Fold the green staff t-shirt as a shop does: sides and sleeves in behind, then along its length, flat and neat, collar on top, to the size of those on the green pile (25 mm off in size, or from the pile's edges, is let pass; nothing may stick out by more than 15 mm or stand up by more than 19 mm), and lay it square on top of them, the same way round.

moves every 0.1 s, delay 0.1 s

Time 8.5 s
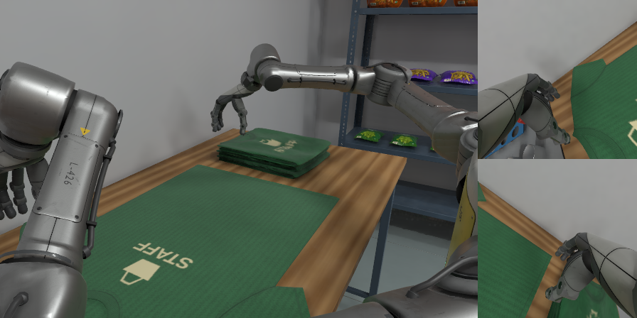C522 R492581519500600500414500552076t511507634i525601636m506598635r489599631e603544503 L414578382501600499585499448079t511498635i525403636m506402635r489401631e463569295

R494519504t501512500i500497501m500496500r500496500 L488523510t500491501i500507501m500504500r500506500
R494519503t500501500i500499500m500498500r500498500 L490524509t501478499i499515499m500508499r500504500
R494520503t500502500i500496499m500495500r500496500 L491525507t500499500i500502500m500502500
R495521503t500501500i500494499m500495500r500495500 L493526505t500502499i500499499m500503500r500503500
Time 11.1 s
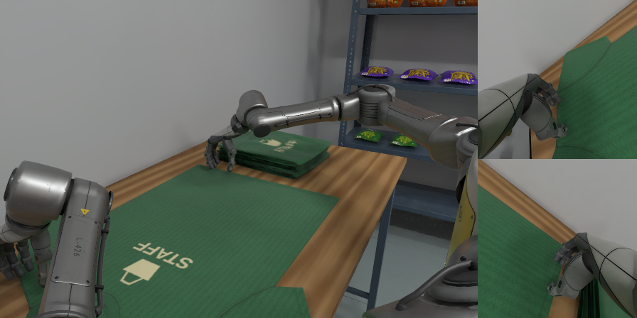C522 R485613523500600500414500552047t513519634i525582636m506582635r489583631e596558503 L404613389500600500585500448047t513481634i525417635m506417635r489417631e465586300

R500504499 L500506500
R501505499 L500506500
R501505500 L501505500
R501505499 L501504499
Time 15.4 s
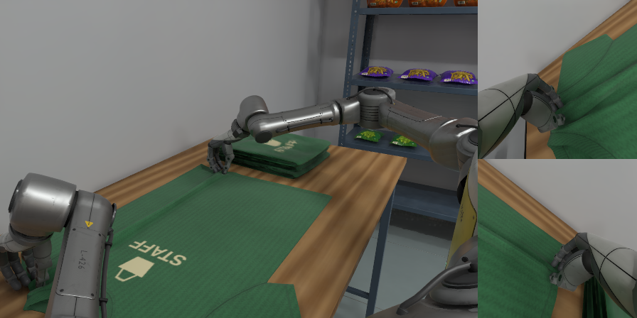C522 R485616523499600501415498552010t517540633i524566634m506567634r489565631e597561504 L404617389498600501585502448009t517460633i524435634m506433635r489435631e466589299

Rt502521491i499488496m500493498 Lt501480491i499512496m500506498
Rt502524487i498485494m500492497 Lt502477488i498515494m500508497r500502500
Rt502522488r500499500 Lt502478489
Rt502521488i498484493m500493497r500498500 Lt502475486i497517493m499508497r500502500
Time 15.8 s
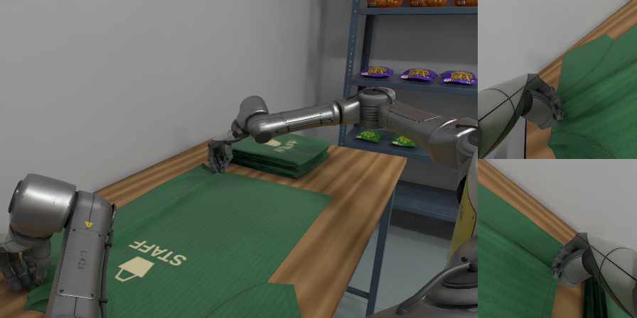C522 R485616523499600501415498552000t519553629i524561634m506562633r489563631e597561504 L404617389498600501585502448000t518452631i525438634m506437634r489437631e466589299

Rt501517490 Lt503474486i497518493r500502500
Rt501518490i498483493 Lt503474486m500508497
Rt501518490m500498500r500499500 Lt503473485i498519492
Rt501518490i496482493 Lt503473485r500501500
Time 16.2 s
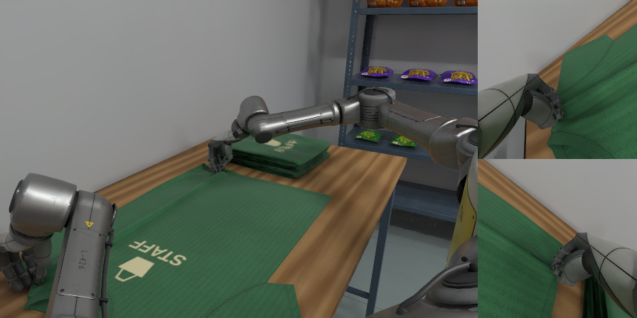C522 R485617523499600501415498552000t520557627i525562634m506556631r489561631e597561504 L404617390498600501585502448000t519451631i523437634m506440633r489440631e466589299

Rt501518490i496481492m499497499r500498500 Lt503473485i498520492m499507497r500501500
Rt501519490 Lt503473485
Rt501519489i497480491m500497499 Lt503473485r500501500
Rt501519489 Lt503472485i500521491
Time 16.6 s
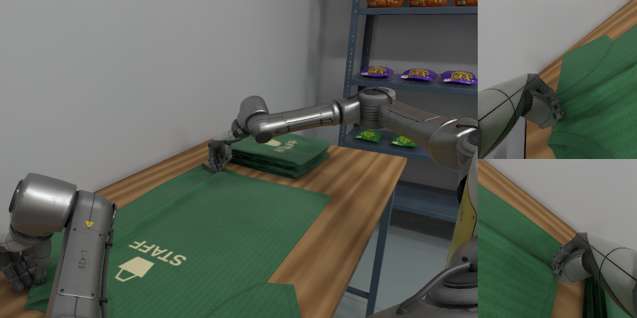C522 R485616523499600501415498552000t520558628i526563635m506555631r489559631e597561504 L404616390498600501585502448000t519451631i521437635m506441633r489441631e466589299

Rt501519489i496479492m500498500r499499500 Lt503472485
Rt501519489i496479491m500498499 Lt503472485
Rt501519489i496478491m500497499r500499500 Lt503473485m500507497r500501500
Rt501520488r500499500 Lt503473485i498522491
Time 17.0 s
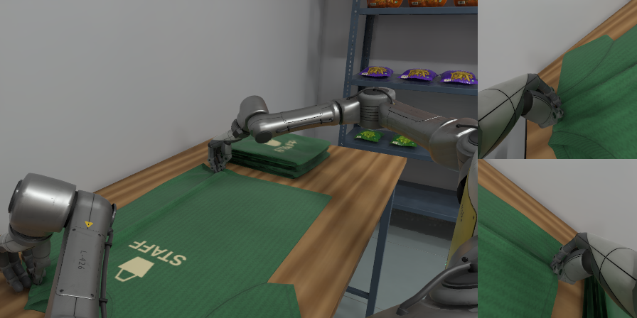C522 R485616523498600501414498552000t520558628i524564635m506554631r488558631e597561504 L404616389498600501585502448000t519450631i524437635m505441633r489442631e466589299

Rt501520488 Lt503473485
Rt501517489i491484493m500497499r500498500 Lt503473485m500508497
Rt500515491 Lt503472484r500501500
Rt500515491i491486494 Lt503472484
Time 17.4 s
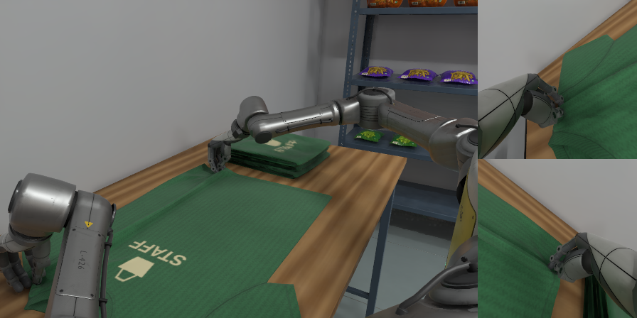C522 R485617523499600501414498552000t521563626i530557633m506552631r488556631e597561504 L404616389498600501585502448000t519450631i530439635m505441634r489443631e466589299

Rt500515491i492484493 Lt503472485m501509496r500501500
Rt500515490r500499500 Lt503472485
Rt500515491i492482492m499497500 Lt503472484m500509496r500501500
Rt500515490i491485493m499497499r500499500 Lt503472484
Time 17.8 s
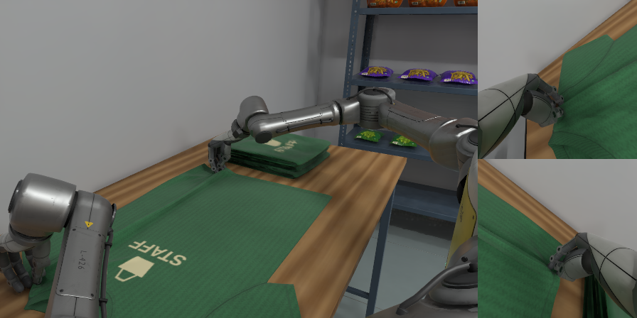C522 R485617523499600501415498552000t522564626i531556634m506552631r489555631e597561504 L404616389498600501585502448000t519449631i530439635m507441634r489444631e466589299

Rt500515490r500499500 L501501500t503472484
R501498499t500515490i491485493 L501499500t503472484
R501496499t500515491 L501496500t503472484
R501491499t500515491i491484493 L502492499500500499500t503472484
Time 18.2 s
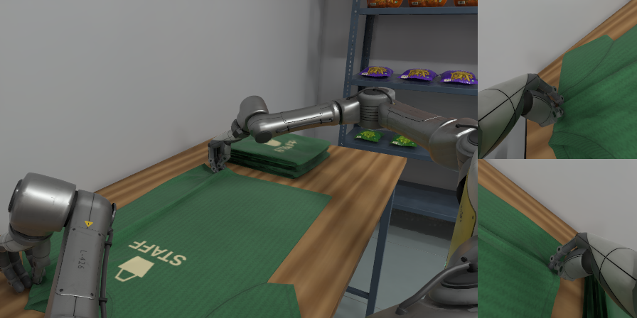C522 R485616523499600501415499552000t522565626i530556634m505549630r489554631e597561504 L404616389498600501585502448000t519449631i530439635m506441634r489444631e466589299

R502487499499500499500t500515491 L502488498499500499500t503472484
R503484498t500515490 L503484497499500499500t503472484i491520491
R504484498t501515490i491483492m500499500r500499500 L504483497t503472484
R505483497t501515490 L505483497t503472484i494523490
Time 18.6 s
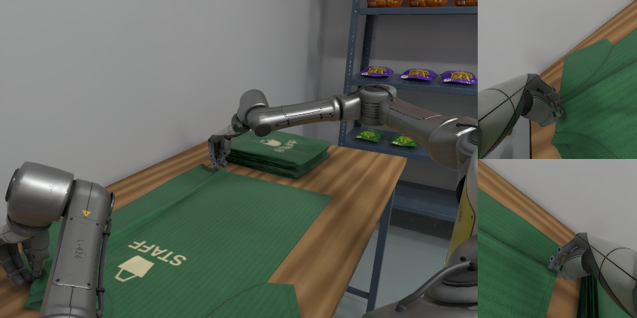C522 R485612522500600500415500552000t522565626i531557634m505549630r489554631e597558504 L404611389500600500585500448000t519448631i522436636m506441634r489444631e465587299

R505483496t501515490 L506484496t503472484i502526489
R506484495t501515490m500499500 L507484496t503473485
R508485496t501515490r500502500 L507485495t503473484i494524489m500510495r500501500
R509485495t501516490 L508485495t503473484
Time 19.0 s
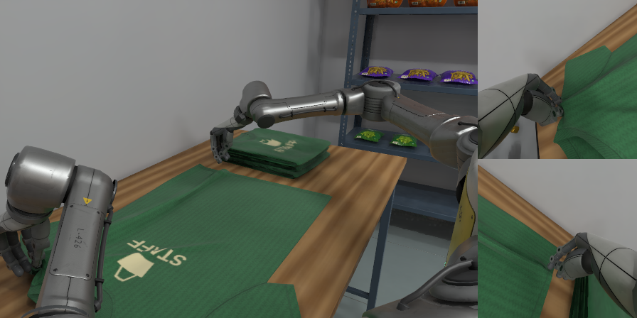C522 R487605521500600500415500552000t522565626i531556634m505548630r489553631e599555504 L407605388500600500585500448000t519447631i526437636m506441635r489444631e465584298

R509485495t501516489 L509485494t503473484
R509487494t501516489i490483492m500499499 L509487493t503473484
R509489495t501515489 L508489494t503473484
R507492495t501515490 L507492495t503473484
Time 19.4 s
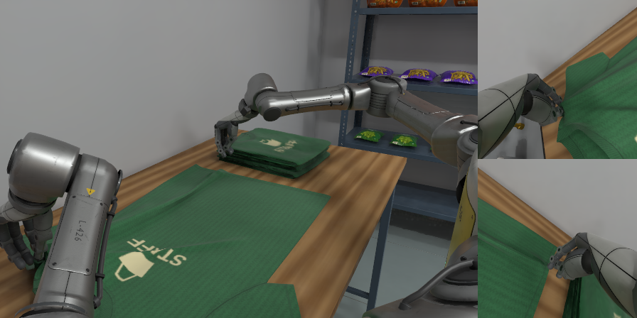C522 R491600519500600500415500552000t522566626i531556634m505548630r489555631e603552504 L410600385500600500585500448000t519447631i526437636m506441635r489445631e465581295

R506494497t501515490 L505494497t503473484
Rt501515490 L503497498t503473484
Rt501515490 L501498499t503473484
R500499499t501515490 Lt503473484
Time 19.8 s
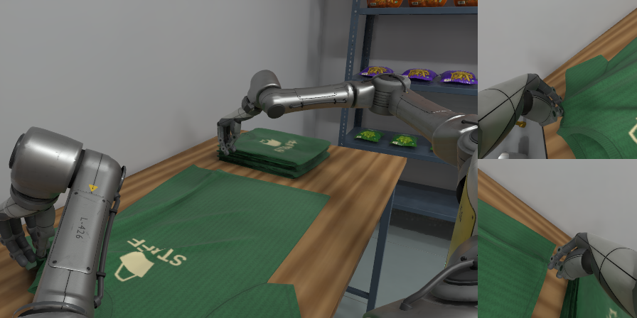C522 R493598518500600500415500552000t522566626i530556634m505548630r489555631e605551504 L412598384500600500585500448000t519447631i526437636m506441635r489445631e465581294

Rt501515490 Lt503473484
Rt501515490 Lt503473484
Rt501515490 Lt503473484
Rt501515490 L501499499t503473484
R501499499t500511493i491485493m501501501 Lt503473484
Rt500514491i491484492m500500501 Lt503473484
R500499499t500512493i492484493m500500501 Lt503473484
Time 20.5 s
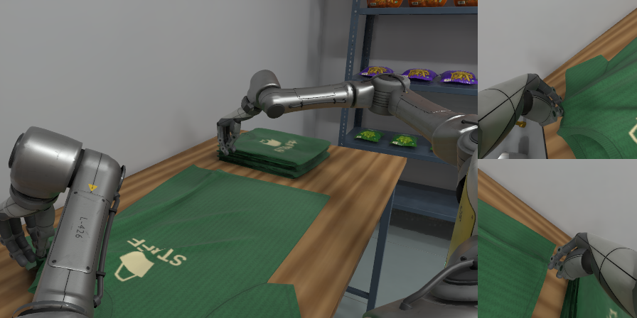C522 R493598518500600500415500552000t522566626i530557635m506548630r489555631e605551504 L412598384500600500585500448000t519447631i526437636m506441635r489445631e465580294

R498499499t498500499i493488495m500504501r500503500 Lt503473484
R497499499t496484506i495495499m501508504r500504500 Lt503473484
R497500500t495473508i497502500m501511504r500507500 Lt503473484
R497500500t496477508i496500500r500503500 Lt503473484
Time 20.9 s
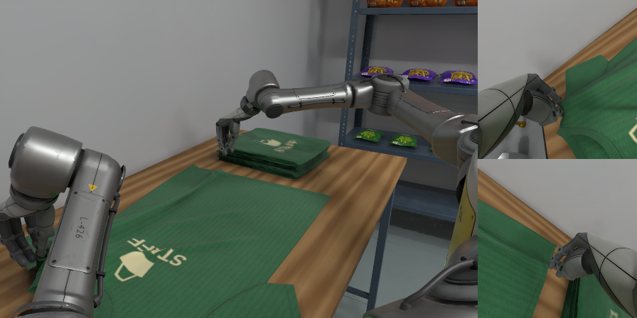C522 R492598518500600500414500552000t521564627i529559635m506552632r489557631e604551504 L412598384500600500585500448000t519447631i526437636m506441635r489445631e465580294

R497500500t495476507i496504500m500507501r500504500 Lt503473484
R497500499t496478508i497502500m500503501r500501500 Lt503473484
R497501499t495475507i496506500m500505500r500504500 Lt503473484
R497501499t495477508i496504500m500502500r500501500 Lt503473484
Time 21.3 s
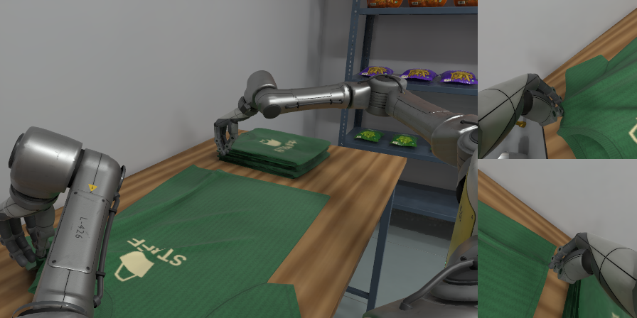C522 R490599519500600500415500552000t521561626i529559635m506561635r489562631e602552504 L412598384500600500585500448000t519447631i526437636m506441635r489445631e465580294

R497501499501500501500t495474508i497507501m500504500r500504500 Lt503473484
R497501499t496482506i498503501m500501501r500501500 Lt503473484
R497502500t499492501i499505500m500504500r500504500 Lt503473484
R496502500t500497500i499502500m500501500r500502500 Lt503473484
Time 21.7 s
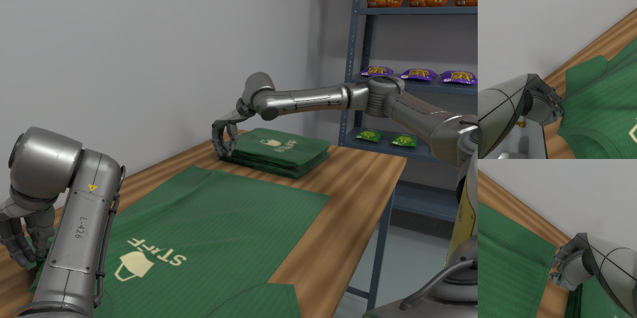C522 R488599518499600500415499552012t516537634i526565636m506565635r489566631e601553504 L412598384500600500585500448000t519447631i526437636m506441635r489445631e465580294

R496502500t499495500i499505500m500505500r500505500 Lt503473484
R497501499t500499500i500501500m500501500r500501500 Lt503473484
R497502499t499496500i500504500m500504500r500504500 Lt503473484
R497502499t500498500i500502500m500502500r500501500 Lt503473484
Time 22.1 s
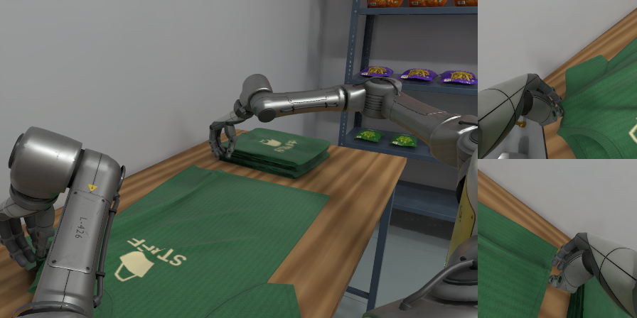C522 R487601519499600500415499552020t516533634i525569636m506569636r488570631e599553504 L412598384500600500585500448000t519447631i526437636m506441635r489445631e465580294

R496502500t499495500i500505500m500505500r500505500 Lt503473484
R496502500501500501500t500498500i500501500m500501500r500501500 Lt503473484
R496503500t499496500i500504500m500504500r500504500 Lt503473484
R496503500t500498500i500502500m500501500r500502500 Lt503473484
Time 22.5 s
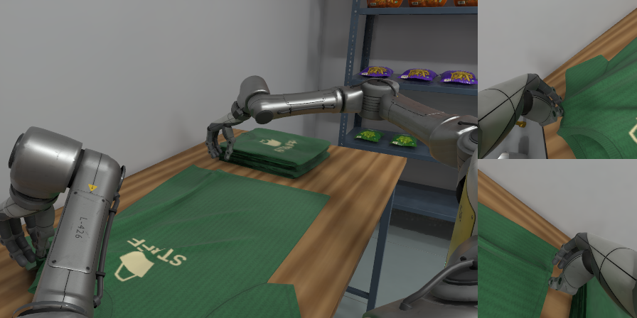C522 R485602519499600501415498552028t515529634i525573636m507573635r488573631e597554503 L412598384500600500585500448000t519447631i526437636m506441635r489445631e465580294

R495503500t499495500i500505500m500505500r500505500 Lt503473484
R495504499500500501500t500499500i500501500m500501500r500501500 Lt503473484
R496505500t499496500i500504500m500504500r500504500 Lt503473484
R496505500t500498500i500501500m500502500r500501500 Lt503473484
